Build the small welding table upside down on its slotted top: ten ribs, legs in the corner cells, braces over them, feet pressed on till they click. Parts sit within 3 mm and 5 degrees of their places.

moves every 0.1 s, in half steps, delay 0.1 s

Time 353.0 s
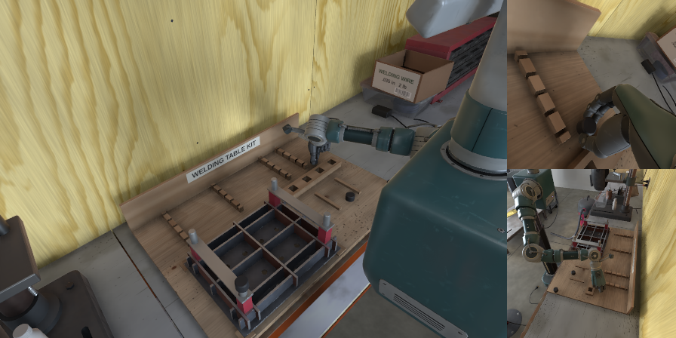C538 R548673488500600501531499595022t516526624i524563625m506563625r490541557l478541551e612620419

R425460452500472500500
R415468444500470500500
R414472442500470500500
R415474441500468500500e466504506
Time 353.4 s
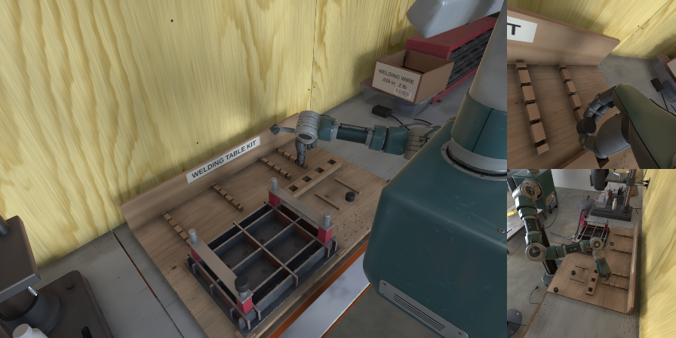C538 R532665478500600501512499599022t516526624i524563625m507563626r490543556l478542551e609620420

R417474440500468500500e466502506
R419472436500470500500e462504504
R420472433498470501500e461506502
R421472432498468501500e460506500
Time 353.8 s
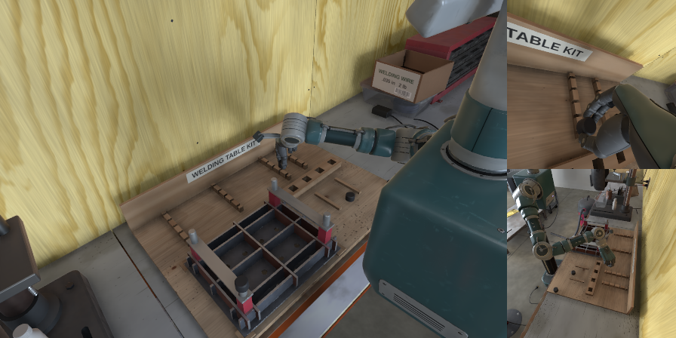C538 R515660464500600501489499599022t516526624i524563625m507563626r490543556l478542551e600621421

R424474428500468500500e458504502
R425474427501470502500
R429474425500470500500
R430472424500470500500
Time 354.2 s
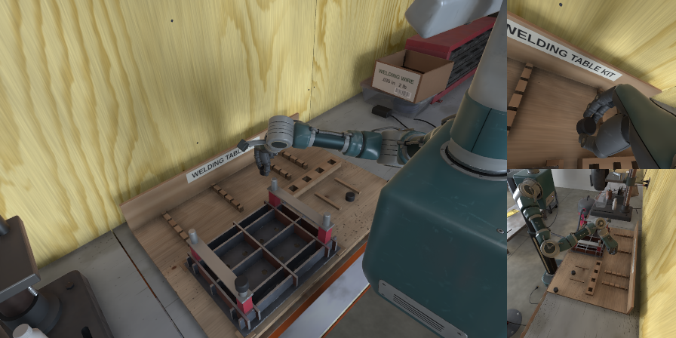C538 R498654450499600501466499594022t516526624i524563625m507563626r490543556l478542551e591622421

R431474421498468501500
R432474420498468501500
R436474418500470500500e449496495
R437472417501470502500e446494495
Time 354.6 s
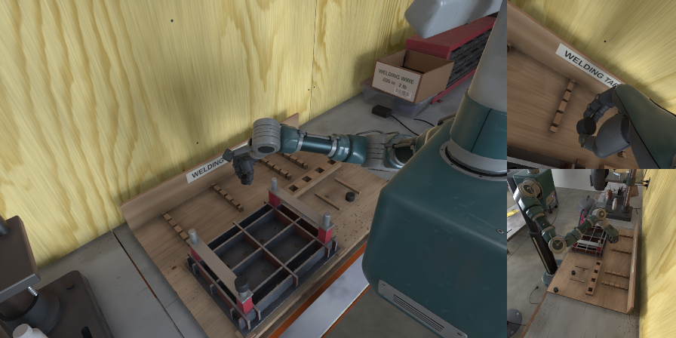C538 R484649433499600500445499584022t516526624i524563625m507563626r490543556l478542551e580623420

R439474416500470500500e446496490
R441476414500468500500e443496487
R442474413500468500500e445492486
R446476411498470501500e444492484
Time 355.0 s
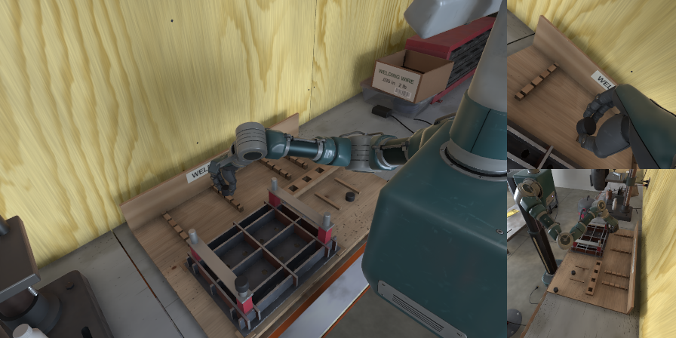C538 R469643412499600501425499566022t516526624i524563625m507563626r490543556l478542551e564622417

R447474410498470501500
R449476409500470500500
R451474408500470500500
R454478408500470500500
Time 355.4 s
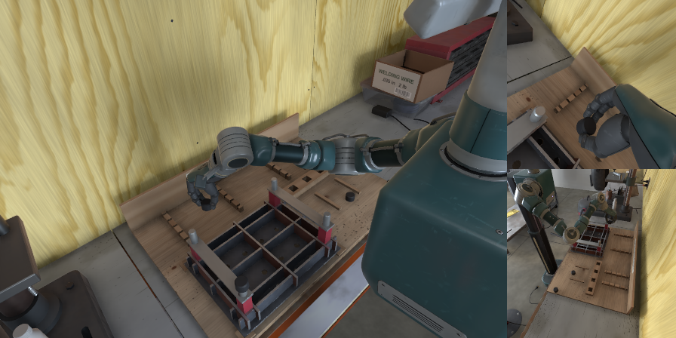C538 R460638396499600500414499551022t516526624i524563625m507563626r490543556l478542551e555620413

R462486422501474502500
R474504443499480503500
R485512467498488501500
R494510487500494500500
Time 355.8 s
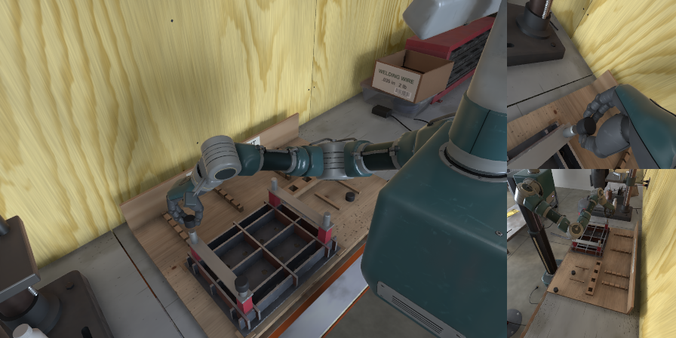C538 R452637381499600500406499535022t516526624i524563625m507563626r490543556l478542551e546619408

R499502496500498500500
hold
hold
R502512496503500501500t502516496i499493498m499492497
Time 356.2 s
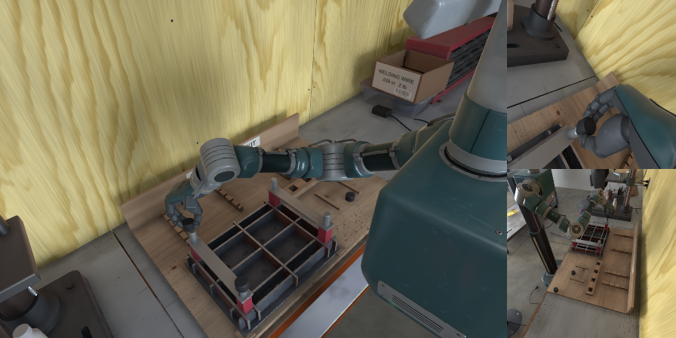C538 R452638380499600500406499533022t516526624i524563625m507563626r490543556l478542551e545620407

R505522497506500501500t503524493i498490497m499488495
R505522497t503526491i498489496m499487494
R502516496t503526491i498487496m499486494
R501516497t502526491
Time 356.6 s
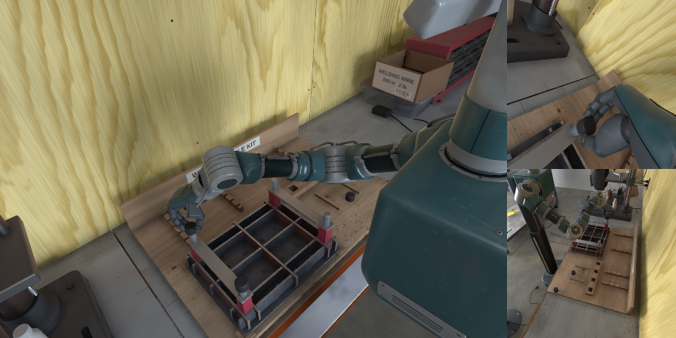C538 R453642380498600502406498533020t517527624i524564625m506562626r490543556l478542551e547622407

R501518497502500499500e504500502
R501520497
R501520497
R501522497
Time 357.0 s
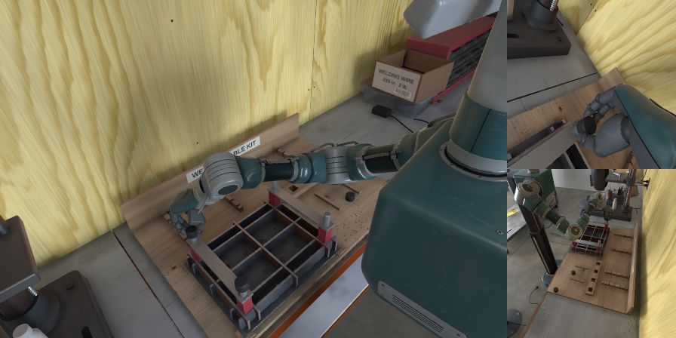C538 R453645380498600503406498533020t517527624i524563625m505562625r490543556l478542551e548622407

R501528497t501529489i498485495m500486494
R501528497t501532487i498484494m500485493
R501526497t502535486i497483494m500483492
hold
